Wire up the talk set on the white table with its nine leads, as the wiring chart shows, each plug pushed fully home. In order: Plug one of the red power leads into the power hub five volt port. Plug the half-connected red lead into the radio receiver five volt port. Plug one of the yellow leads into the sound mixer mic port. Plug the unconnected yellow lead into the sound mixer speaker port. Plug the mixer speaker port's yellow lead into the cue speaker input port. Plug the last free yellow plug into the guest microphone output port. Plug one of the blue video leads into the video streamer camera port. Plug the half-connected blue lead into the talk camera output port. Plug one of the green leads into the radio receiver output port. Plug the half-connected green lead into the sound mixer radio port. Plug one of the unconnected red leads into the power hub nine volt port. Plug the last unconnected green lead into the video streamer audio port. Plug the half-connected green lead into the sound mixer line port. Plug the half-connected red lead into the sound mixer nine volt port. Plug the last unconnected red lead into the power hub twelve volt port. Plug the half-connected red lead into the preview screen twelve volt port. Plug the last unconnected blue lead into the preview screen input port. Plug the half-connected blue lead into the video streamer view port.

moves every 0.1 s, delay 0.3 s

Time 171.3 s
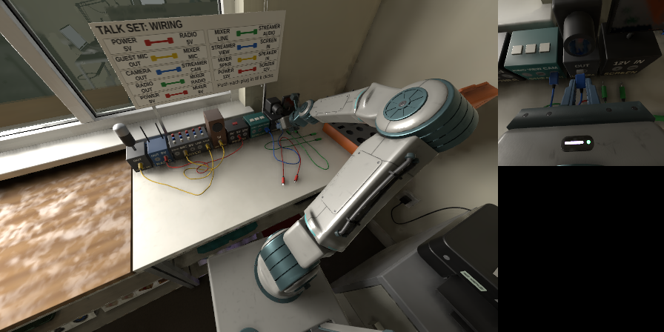C549 R539623426469571564590501543018e571539312

hold
hold
R500500500497500498500
R500500500492500496500
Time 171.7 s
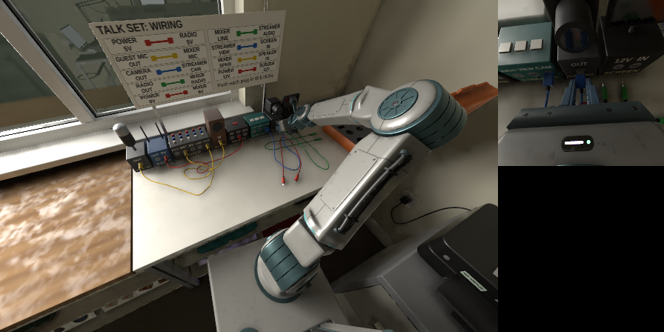C549 R539626427470570565591500542018e571540315

R500499500488500494500
R501499500487500494500
R501499499487500494500
R501499499487500494500
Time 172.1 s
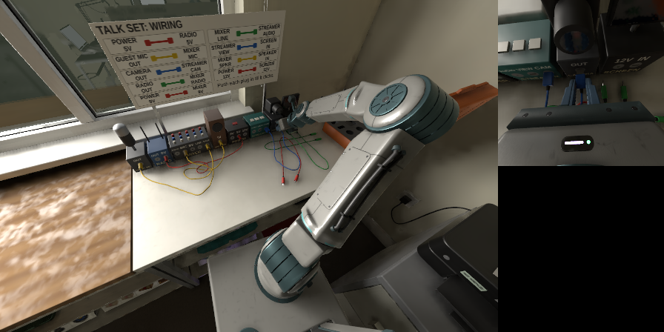C549 R539626427473576559591500542018e568539316

R499499501490500495500
R498500503495500497500
R498500505
R498501506
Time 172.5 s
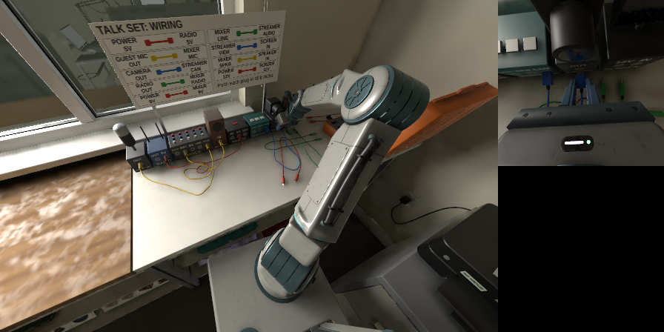C549 R539625426479587545591500542018e558536321

R497501507
R497501507
R497501508
R496501509
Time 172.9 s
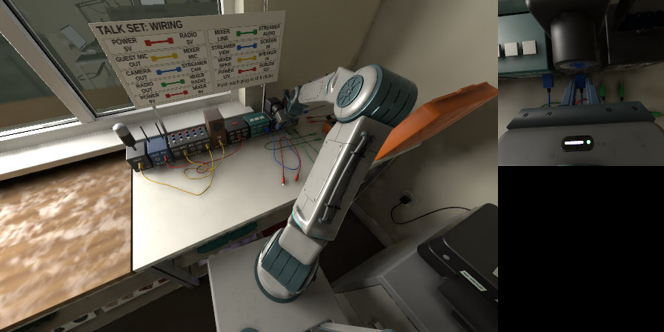C549 R538625428481589542591500542018e555537324

R497501508
R498501505
R500501501500500500500
R500501501501500500500
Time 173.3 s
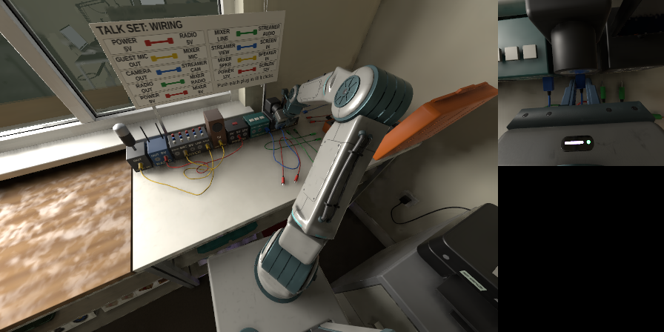C549 R538625429481589541591500542018e555538325

hold
hold
hold
hold
